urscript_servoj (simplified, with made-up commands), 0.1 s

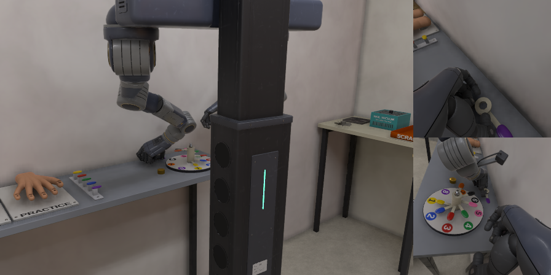R joints 44 58 -47 44 78 -102 -72, 505 -318 835, -32 11 -94, 34 94 0, 26, tips 16 19 107, 16 75 107, 6 44 74, -10 41 66, -21 39 60. L joints -25 62 -100 34 -141 84 -15, 565 -42 726, 46 -8 -88, -18 -98 0, 21, tips 17 -22 107, 17 -72 108, 6 -44 74, -10 -40 66, -21 -39 60. Torso joints 557. Base. Camera -789 551 1213, 81 -52 -26, -54 -84 1
right: servoj([0.7666, 1.0147, -0.8191, 0.7605, 1.3621, -1.7874, -1.2605])
right: rq_move(187)
right: set_thumb([0.016, 0.019, 0.107])
right: set_index([0.016, 0.075, 0.107])
right: set_middle([0.006, 0.044, 0.074])
right: set_ring([-0.010, 0.041, 0.066])
right: set_little([-0.021, 0.039, 0.060])
left: servoj([-0.4374, 1.0886, -1.7401, 0.5893, -2.4561, 1.4630, -0.2540])
left: rq_move(199)
left: set_thumb([0.017, -0.022, 0.107])
left: set_index([0.017, -0.072, 0.108])
left: set_middle([0.006, -0.044, 0.074])
left: set_ring([-0.010, -0.040, 0.066])
left: set_little([-0.021, -0.039, 0.060])
set_torso([0.557])
set_base([0.000, 0.000, 0.0000])

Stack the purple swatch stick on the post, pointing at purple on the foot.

right: rq_move(186)
right: set_thumb([0.016, 0.018, 0.107])
right: set_ring([-0.010, 0.040, 0.065])
left: servoj([-0.4510, 1.0786, -1.7404, 0.5627, -2.4556, 1.4458, -0.2540])
left: rq_move(209)
left: set_thumb([0.017, -0.023, 0.107])
left: set_index([0.018, -0.067, 0.108])
left: set_little([-0.021, -0.039, 0.059])
set_base([0.000, 0.000, -0.0001])
